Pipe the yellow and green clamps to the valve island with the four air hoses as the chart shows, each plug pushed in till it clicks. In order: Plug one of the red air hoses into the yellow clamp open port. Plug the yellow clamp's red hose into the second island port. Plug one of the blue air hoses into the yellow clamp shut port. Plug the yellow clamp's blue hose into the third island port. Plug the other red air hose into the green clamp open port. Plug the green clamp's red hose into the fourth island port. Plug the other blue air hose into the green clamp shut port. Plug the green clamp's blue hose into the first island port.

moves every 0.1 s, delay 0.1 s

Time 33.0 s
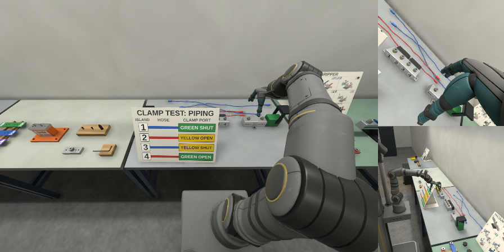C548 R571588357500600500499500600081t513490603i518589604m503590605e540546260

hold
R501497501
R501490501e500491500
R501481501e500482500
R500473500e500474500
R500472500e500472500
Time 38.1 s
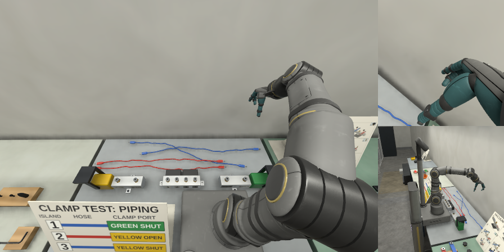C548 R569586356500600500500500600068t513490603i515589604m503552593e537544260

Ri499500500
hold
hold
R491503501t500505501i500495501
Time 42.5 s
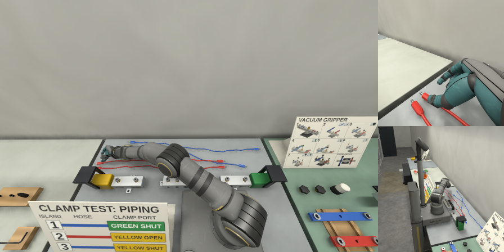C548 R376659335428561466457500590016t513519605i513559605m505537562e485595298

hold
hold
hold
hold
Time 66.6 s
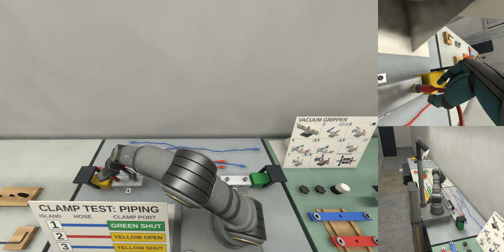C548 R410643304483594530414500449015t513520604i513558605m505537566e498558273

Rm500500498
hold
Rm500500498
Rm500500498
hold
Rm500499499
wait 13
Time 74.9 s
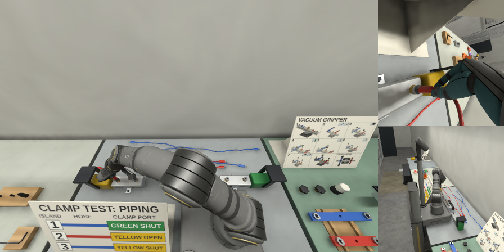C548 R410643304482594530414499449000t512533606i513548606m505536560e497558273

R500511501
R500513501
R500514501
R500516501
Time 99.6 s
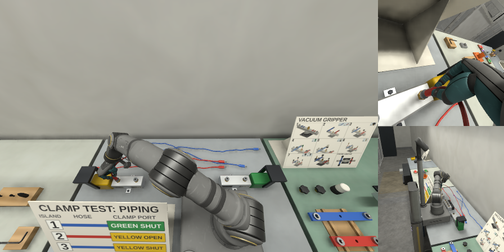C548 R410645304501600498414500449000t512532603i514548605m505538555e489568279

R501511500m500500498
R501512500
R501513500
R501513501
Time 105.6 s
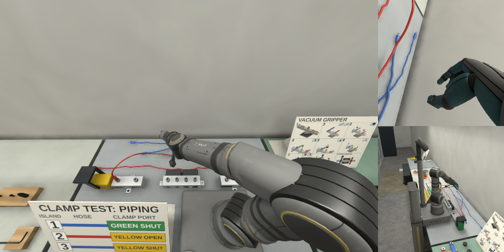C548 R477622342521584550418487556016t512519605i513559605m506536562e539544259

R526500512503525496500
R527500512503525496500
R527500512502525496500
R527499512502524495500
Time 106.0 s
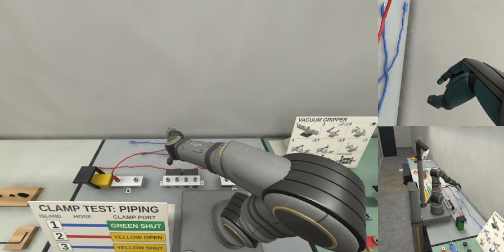C548 R486623345538581545436488576016t512519605i513559605m506536562e536544262

R528499512501524495500
R529499512501525495500
R530499512500525494500
R531499513500525494500
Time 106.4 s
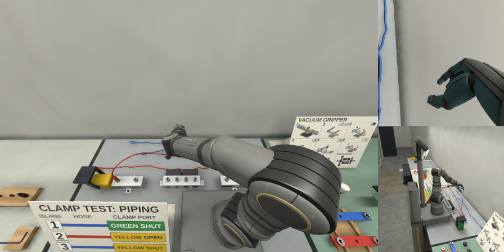C548 R496622348553578533459489590016t512519605i513559605m506536562e532544265

R533498513498524493500
R534498514497523493500
R533497513496520493500
R530497512496517494500
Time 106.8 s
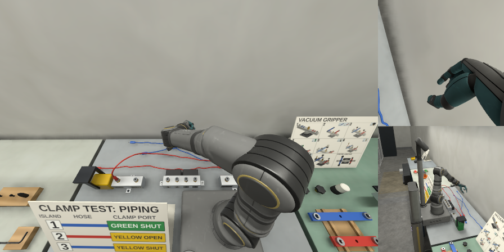C548 R507622352565574515485493599016t512519605i513559605m506536562e528545271

R525497510496513495500
R520498507496509496500
R512499505497505498500
hold
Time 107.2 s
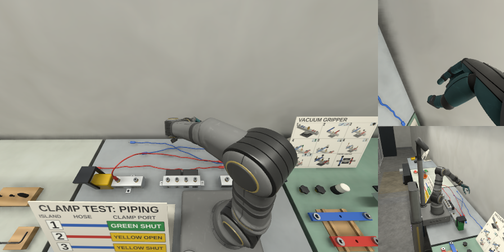C548 R516621355571570499502499600016t512519605i513559605m506536562e525546276

hold
hold
B499500500
B491500500
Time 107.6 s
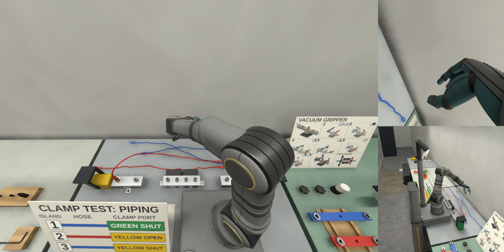C548 R517621355572570498504500600016t512519605i513559605m506536562e525546276

B476500500
B460500501
B449500501
B446500501
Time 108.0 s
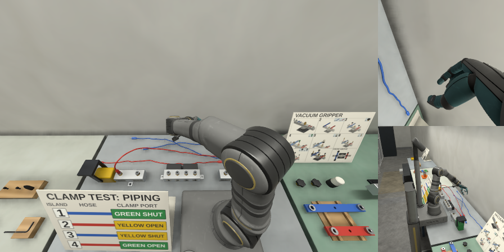C548 R518622352572570498503500600016t512519605i513559605m506536562e527547276

B450499500
B461499500
B477500501
hold
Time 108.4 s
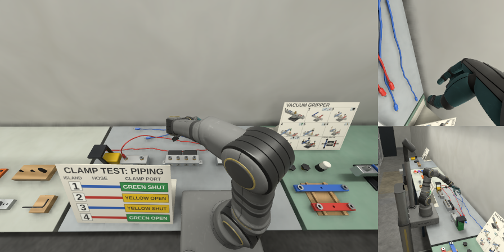C548 R521621353572570499502499600016t512519605i513559605m506536562e531546276

hold
hold
hold
hold
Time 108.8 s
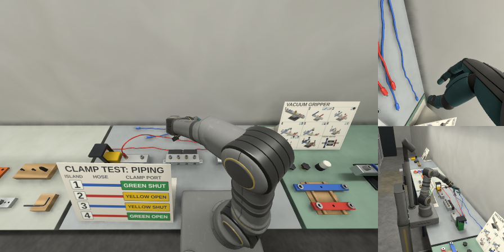C549 R521621353572570499502500600016t512519605i513559605m506536562e531546274

hold
hold
R506508503502501499500
R512517506505503498500
R519530510507505497500
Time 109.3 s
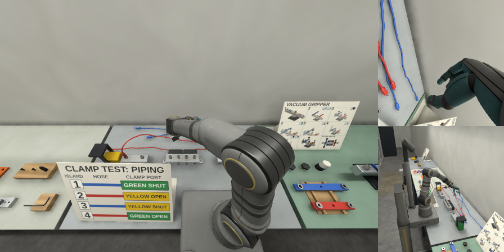C548 R521624356572570498503499600016t512519605i513559605m506536562e529549277

R525540512507508497500
R530550514506510497500
R534555516503513498500
R536558518499514500500
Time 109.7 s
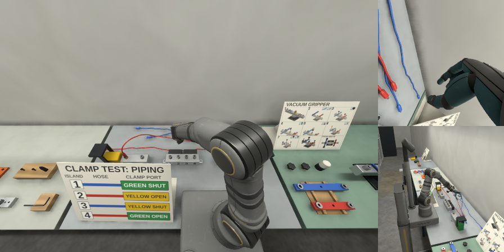C548 R528635359574567497511491599016t512519605i513559605m506536562e524552284

R537557518496514502500
R534552516494512503500
R529545513494509503500
R522536508495505503500
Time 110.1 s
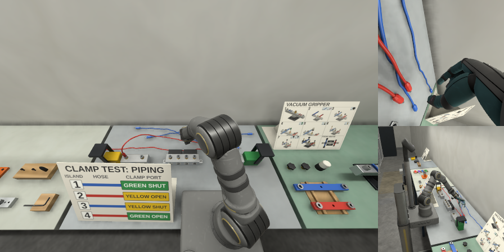C548 R540654364572567484527494596016t512519605i513559605m506536562e519562298

R515527504
R509516501499501501500
hold
hold
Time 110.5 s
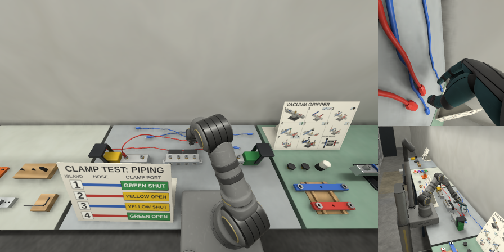C548 R545665366570568477532499595016t512519605i513559605m506536562e518568305

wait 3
R500500500
hold
hold
R503507499t500505500i500496500
R505514498500501500500
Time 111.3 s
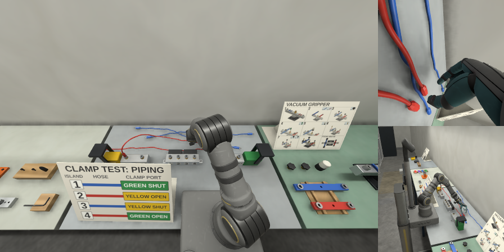C548 R545665366570568477532499595016t512519605i513559605m506536562e518569305

R507517498t500502500i500499500
R506515500t500501500i500499500
R505510502t501505499i501495499m500500499
R504507505t500501500i500499500m499500500
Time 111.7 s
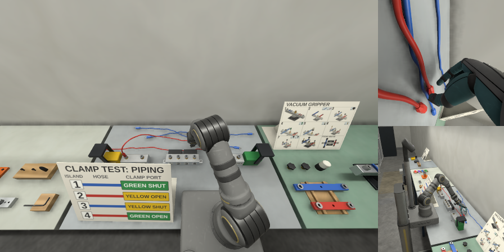C548 R547670365570568477533499594011t512523605i513557605m506537562e517571308

R503504506t500505499i500496499m500500499
R503504506t500498500i499501500m500500501
R502504504
Ri500502501
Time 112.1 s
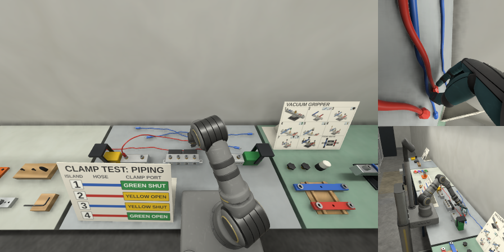C548 R548672367570568476533499594007t512526604i513553605m505536562e517573309

hold
Rt502499501
Rt503499501
hold
R502502500t504499501
hold
R503502500t505499501
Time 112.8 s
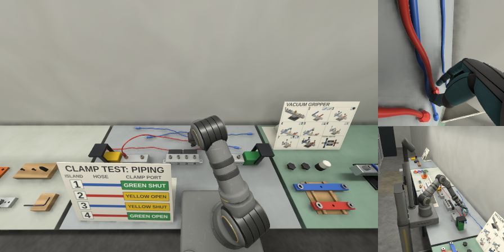C548 R548672368570568477533499594010t511523605i513555606m505536562e517574310

R506502499
Rt503506500i500494500
R506503499t502506500
Rt502507500i500494500
Rt503507500i501494500
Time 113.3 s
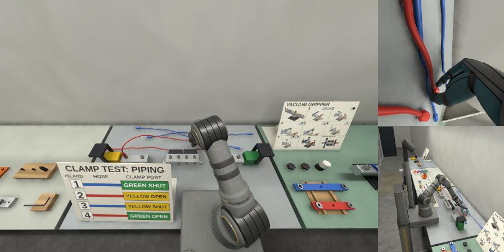C548 R549672368570568476533499594006t510526605i513552606m505536562e518574310

Rt503508498i501493498
Rt505519494i503481493m500500498
Rt506529488i505472487m500500497
Rt507530486i506471485
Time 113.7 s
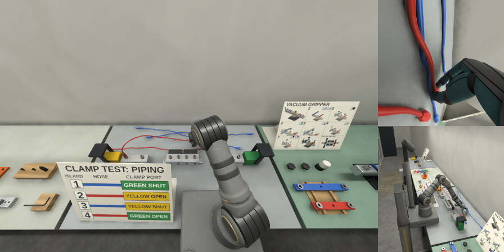C548 R549672368570568476533499594002t509528605i513549606m505537562e518574310

Rm500500497
Rm500500497
Rt509529487
Rm500500497
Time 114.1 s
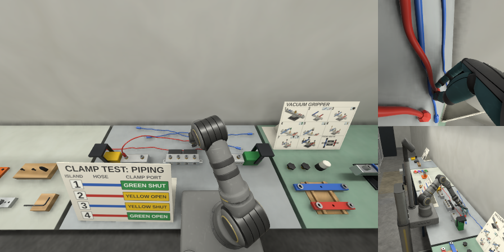C548 R549672368570568477533499594000t506530604i514547606m505537558e517574310

R501501500
hold
Rm500500498
hold
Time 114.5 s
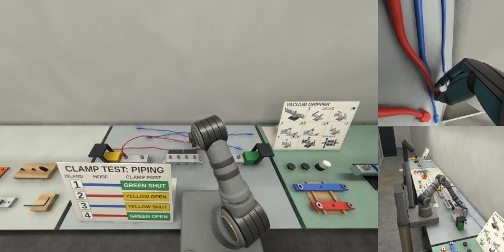C548 R549672368570568477533499594000t504530604i514547606m506537555e517574310

hold
Rm500501498
R501500501
R501498502
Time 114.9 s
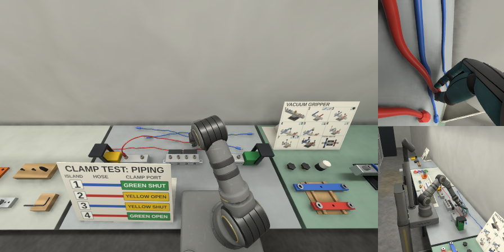C548 R549672368570568477533499594000t503530604i514547606m506537554e517574310

R501497506
R502497511
R502498515
R503500516
